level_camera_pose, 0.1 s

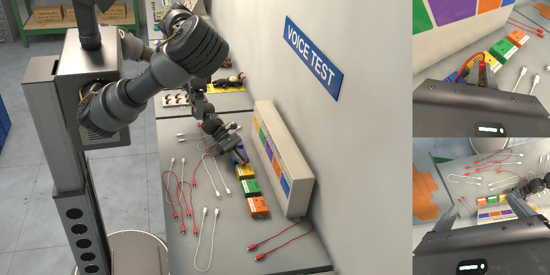R -29 612 974, 0 100 0, -20 0 98, 110. L 160 1033 1196, 63 50 -59, -69 0 -73, 12. Base. Camera 1086, 0 60 80, 100 0 0
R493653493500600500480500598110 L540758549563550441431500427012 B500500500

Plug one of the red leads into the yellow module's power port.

L540758549563550440431500427024
